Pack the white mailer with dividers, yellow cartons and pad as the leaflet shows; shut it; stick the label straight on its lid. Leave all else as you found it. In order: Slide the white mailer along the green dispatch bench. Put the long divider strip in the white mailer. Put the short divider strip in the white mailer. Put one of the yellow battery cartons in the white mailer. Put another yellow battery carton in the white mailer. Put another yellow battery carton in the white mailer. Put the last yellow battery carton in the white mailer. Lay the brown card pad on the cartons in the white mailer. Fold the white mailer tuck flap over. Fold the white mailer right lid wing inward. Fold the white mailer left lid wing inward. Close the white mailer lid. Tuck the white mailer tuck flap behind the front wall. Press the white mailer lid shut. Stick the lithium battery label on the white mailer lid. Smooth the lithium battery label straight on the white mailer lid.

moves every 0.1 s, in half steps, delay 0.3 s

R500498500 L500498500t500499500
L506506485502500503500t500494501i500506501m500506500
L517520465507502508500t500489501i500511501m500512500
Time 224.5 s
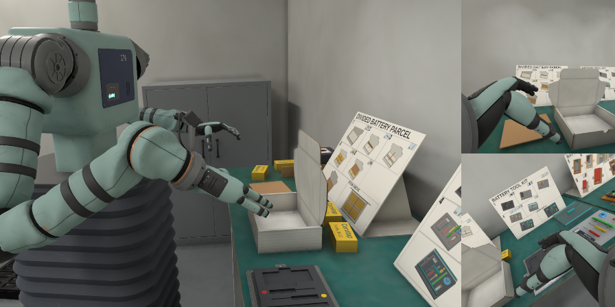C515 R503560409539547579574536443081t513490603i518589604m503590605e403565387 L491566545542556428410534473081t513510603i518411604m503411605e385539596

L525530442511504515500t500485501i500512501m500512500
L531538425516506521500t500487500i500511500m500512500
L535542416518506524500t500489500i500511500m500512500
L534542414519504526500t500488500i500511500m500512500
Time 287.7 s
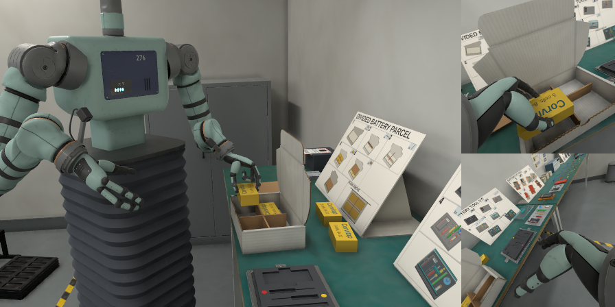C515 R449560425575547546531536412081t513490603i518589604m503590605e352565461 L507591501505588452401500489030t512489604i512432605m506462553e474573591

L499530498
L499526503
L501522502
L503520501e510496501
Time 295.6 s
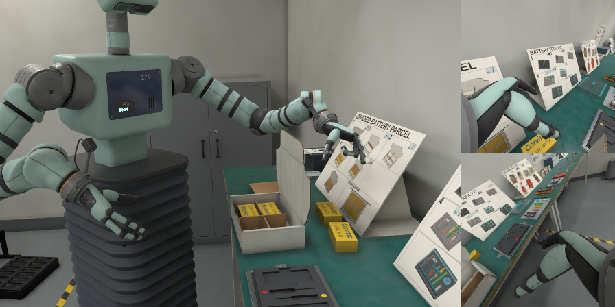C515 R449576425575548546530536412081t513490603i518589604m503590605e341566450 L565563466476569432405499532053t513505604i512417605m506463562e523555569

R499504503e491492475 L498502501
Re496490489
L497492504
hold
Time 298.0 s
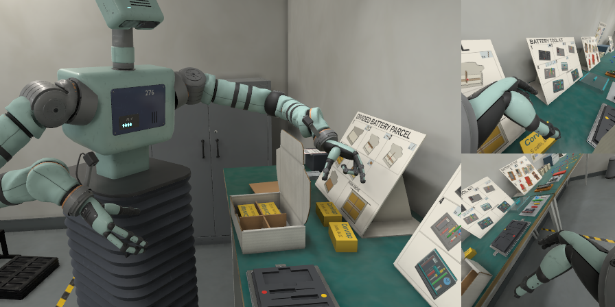C515 R449582425575547546531536412081t513490603i518589604m503590605e337567443 L566576466476568431406500533053t513505604i512417605m506463562e537540577

L496558500
L496540500
L497520502
hold
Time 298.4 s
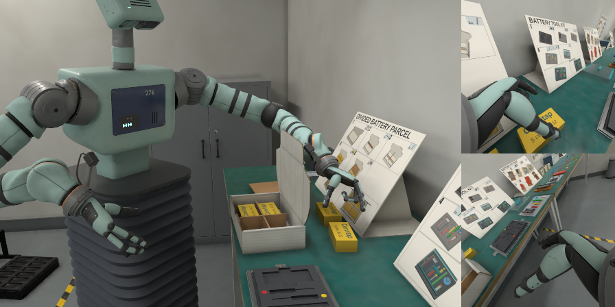C515 R449582425575547546531536412081t513490603i518589604m503590605e337567443 L566594466475568431406499534053t513505604i512417605m506463562e534550574

hold
hold
hold
hold
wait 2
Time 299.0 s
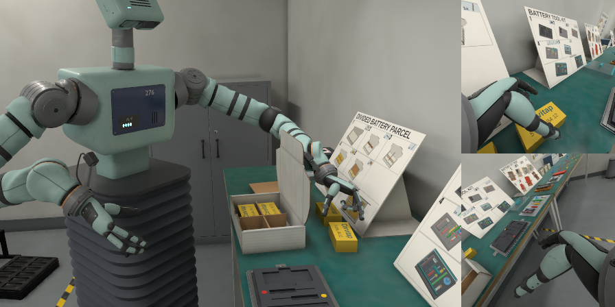C515 R449582425575547546531536412081t513490603i518589604m503590605e337567443 L566598466475568431406500534053t513505604i512417605m506463562e532554573

L498520501t499494500i500506500
L498544501
L498548501t500494500i500505500e489522485
L498540501t500495500i500505500e490516487
L498522501t500494500i500506500e492510491
Le497504495
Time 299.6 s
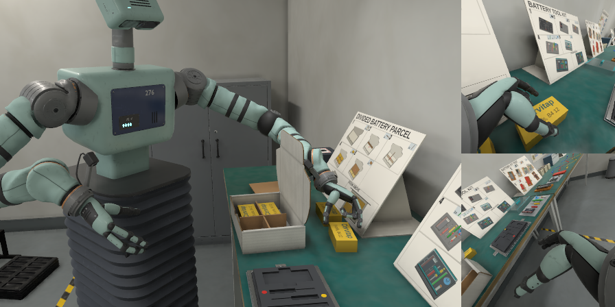C515 R449582425575547546531536412081t513490603i518589604m503590605e337567443 L565604466475568431406499534045t512500604i513422605m506463562e531557572

Lt500495500i500505500
Lt500496500i500505500
Lt500496500i500505500
Lt500501500i500501500
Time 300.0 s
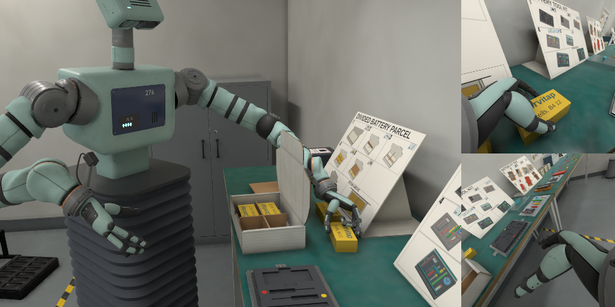C515 R449582425575547546531536412081t513490603i518589604m503590605e337567443 L565609466475568431406500534036t512494604i513428605m506463562e530559571

Lt501496500i501505500m500500499
Lt501490500i501510500m500500497
Lt501486499i501514499
Lm500500497
Lt500486499i501515498m500500497
hold
L499492503m500500497
L499470503498500501500
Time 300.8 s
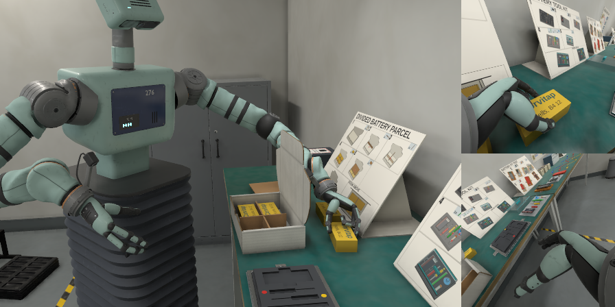C515 R449582425575547546531536412081t513490603i518589604m503590605e337567443 L566609466475568431406500533031t513491605i512431605m506463559e530559571

L501442502
L504414503499498498500m500500498
L505398504499496498500e522452515
L501394506498494501500e522446515
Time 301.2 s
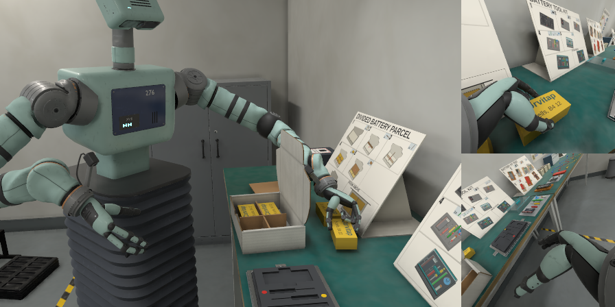C515 R449583425575547546531536412081t513490603i518589604m503590605e337567443 L566605466475568431406499533031t511491605i512432605m506463556e530558571

L498394505498494501500t503486498m500499498
L494394506500494500500
L488394507500494500500
L479396507500494500500
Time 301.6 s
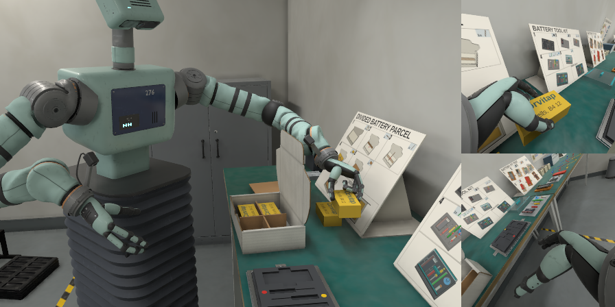C515 R449582425575547546531536412081t513490603i518589604m503590605e337567443 L567583466478567429404500530031t511491605i512432605m506463554e534548576

L470398508500496500500
L457404508498496501500e508452507
L446410510498494501500e506452503
L434420510500496500500
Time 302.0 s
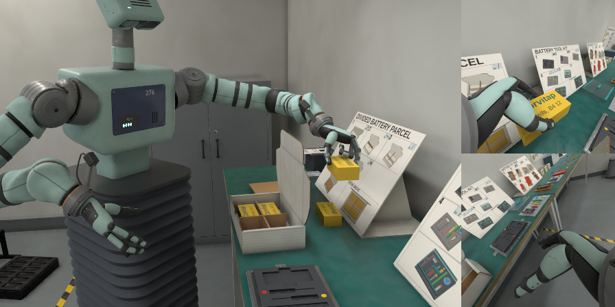C515 R449582425575547546531536412081t513490603i518589604m503590605e337567443 L564561467482568429403500525032t512491604i512432605m506462553e537538578

L423434509500496500500
L411458509500496500500
L404480508501496502500
L404510508
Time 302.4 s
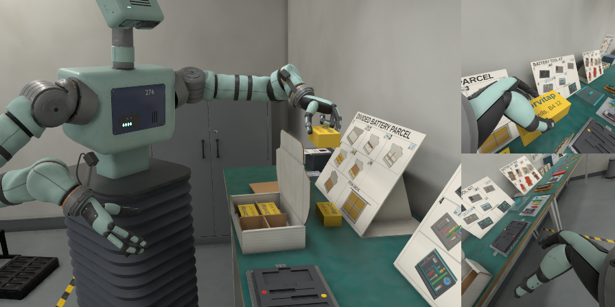C515 R449582425575547546531536412081t513490603i518589604m503590605e337567443 L551543469484567428402500521032t512491604i512432605m506462553e539528580

L408538508500498500500
L419558507500498500500
L430572505501498502500
L443582505e479600475
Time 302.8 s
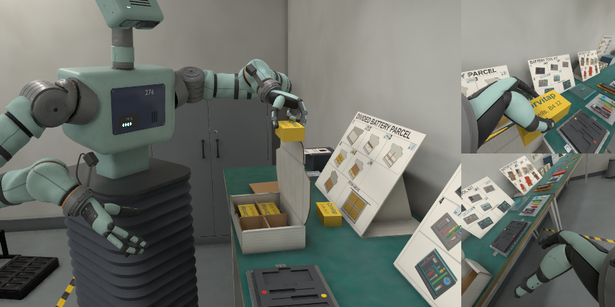C515 R449583425575547546531536412081t513490603i518589604m503590605e337567443 L530542471487567427402500518032t512491604i512432605m506462553e539526576

L455590505500498500500e461634488
L468594504t501486499e446634503
L475594505e437620515
L482594505e433606524
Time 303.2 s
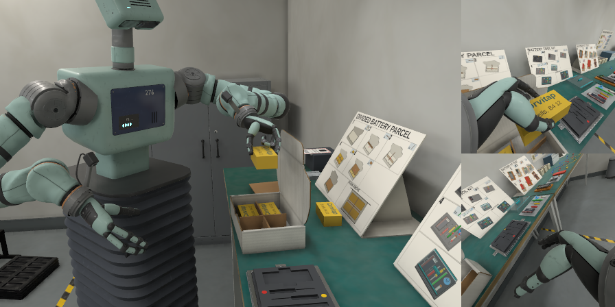C515 R449583425575547546531536412081t513490603i518589604m503590605e337567443 L516559472488567427401500516032t513491604i512432605m506462553e537541570

L489590504500500500500e432588527
L494574501e446560522
L497550502e469528515
L497524504500500500500
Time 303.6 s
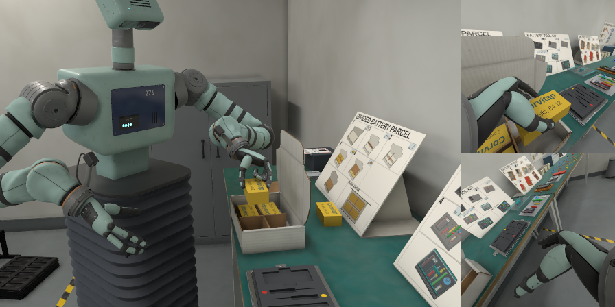C515 R449583425575547546531536412081t513490603i518589604m503590605e337567443 L512578472489567427401500515032t512491604i512432605m506462553e524569573

hold
hold
hold
L499512503497496499500
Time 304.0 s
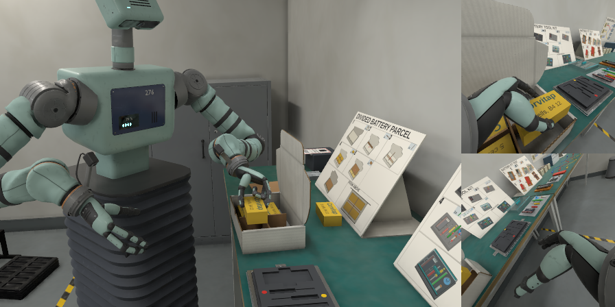C515 R449582425575547546531536412081t513490603i518589604m503590605e337567443 L511591472489568427401500515032t512491604i512432605m506462553e516577577

L499528503495494498500
L498530501
L498526501
L502524503498500501500e482516508
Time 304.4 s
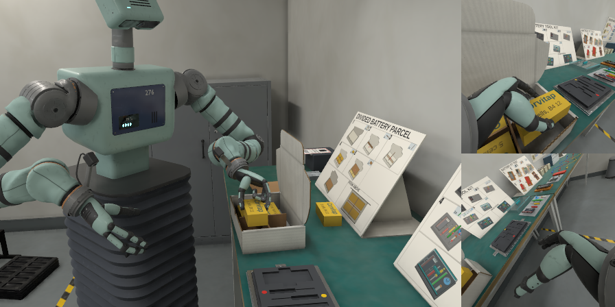C515 R449583425575547546531536412081t513490603i518589604m503590605e337567443 L511594472490567426401500513032t512491604i512432605m506462553e515578577

L503520505e479516512
L502518508
L501512506
L502506503
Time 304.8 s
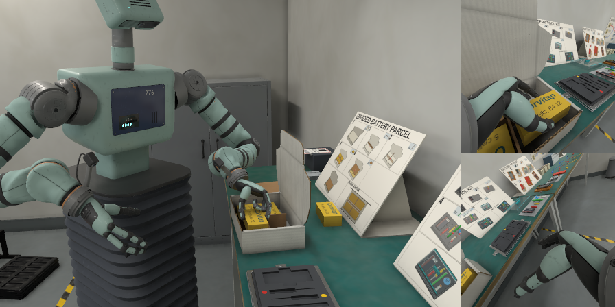C515 R449583425575547546531536412081t513490603i518589604m503590605e337567443 L511600472491566425401500513032t512491604i512432605m506462553e511581579

L502500503
hold
hold
L498498501t501489499i501511499
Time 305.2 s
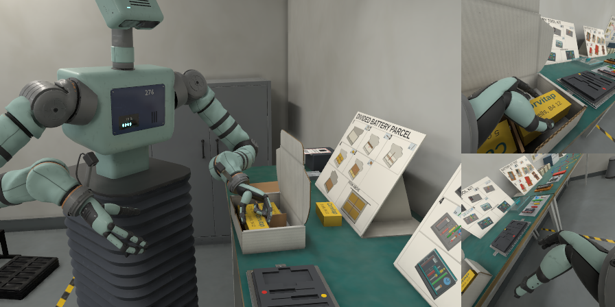C515 R449582425575547546531536412081t513490603i518589604m503590605e337567443 L512603473491566425401500513032t512491604i512432605m506462553e510582581

Lt500496500i500504500
Lt500501500i500499500
Li500499500
Lt501502500i500498500
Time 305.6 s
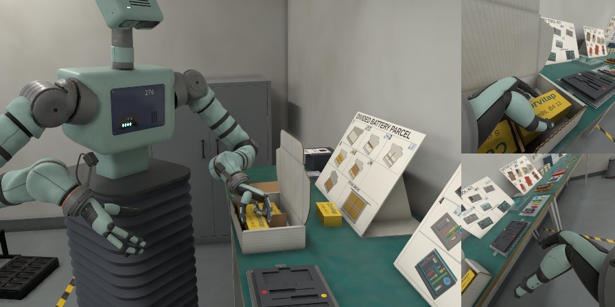C515 R449583425575547546531536412081t513490603i518589604m503590605e337567443 L512603473491566425401501513032t512491604i513432605m506462553e510582581

Lt501503500i500497500
Lt500503500i499496500
hold
Li500497500
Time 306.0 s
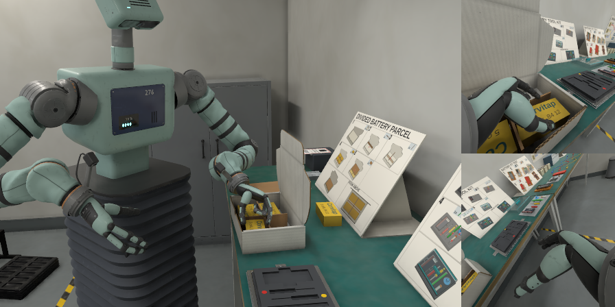C515 R449583425575547546531536412081t513490603i518589604m503590605e337567443 L512603473491566425401501513034t512493604i513430606m506462553e509582581

Li500498500
hold
L501498502
hold
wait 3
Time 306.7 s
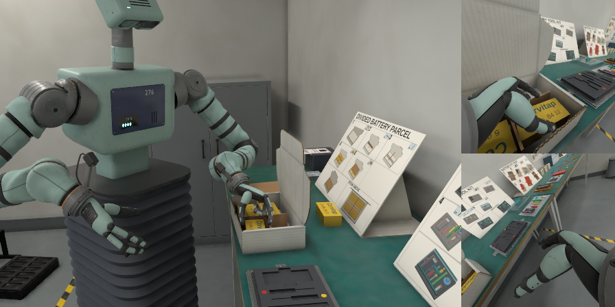C515 R449583425575547546531536412081t513490603i518589604m503590605e337567443 L512603473491566425401500513039t512496604i513427606m506462553e510582581

L501500502
hold
Li499500499
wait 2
L499470503t500506500i498493500m500501504
L500440504t501510500i498487500m500500505e513492490
L502418503500502500500i500490500m500500505e522484485
L499402503500504500500t501505500i501496500m500500505e524480482
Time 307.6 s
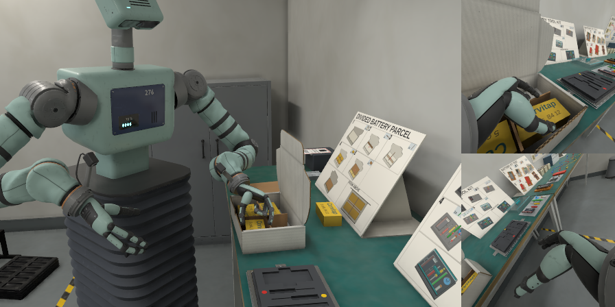C515 R449583425575547546531536412081t513490603i518589604m503590605e337567443 L512603473491566425401501513039t511496604i513427605m506462553e510582581

L500396504500506500500i501501500m500501504e526476476
L501396506499506498500m500501504e529474474
L508396509499506498500e531468473
L517396513500506500500e536462478
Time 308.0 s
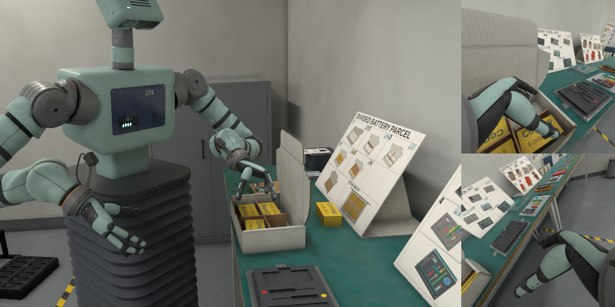C515 R449582425575547546531536412081t513490603i518589604m503590605e337567443 L512584473489566425401500515054t512505604i512415605m506463559e514579578

L527402519500506500500e539454487
L539408524502506499500e540446502
L553416532e540442521
L565430537500504500500
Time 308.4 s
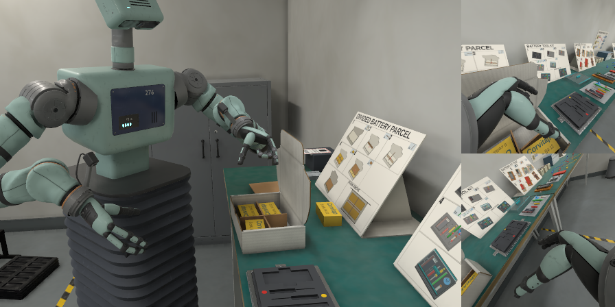C515 R449583425575547546531536412081t513490603i518589604m503590605e337567443 L515561476486566426402501519053t512506604i512416605m506463562e521572573

L576450542500506500500
L586468543500504500500
L588490542500502500500
L588512542500502500500e484510548
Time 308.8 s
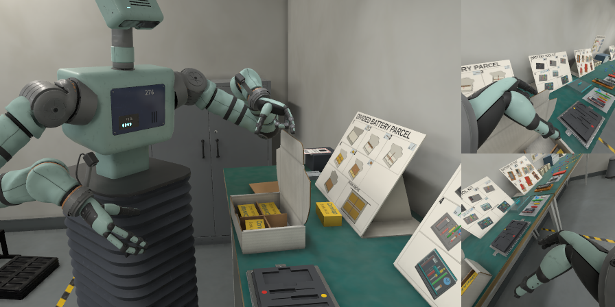C515 R449583425575547546531536412081t513490603i518589604m503590605e337567443 L528544482483567427403501523053t512506604i512416605m506463562e529560577

L583532541500502500500e477526541
L577550539500502500500
L567566533
L555576529502500499500
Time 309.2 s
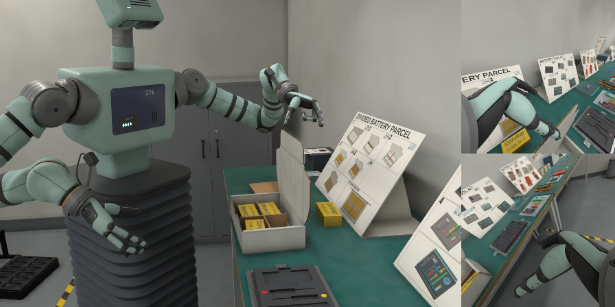C515 R449582425575547546531536412081t513490603i518589604m503590605e337567443 L545543491481567428403500526053t512506604i512416605m506463562e529557590

L542586525
L530592520
L520596514
L509598508e461546497
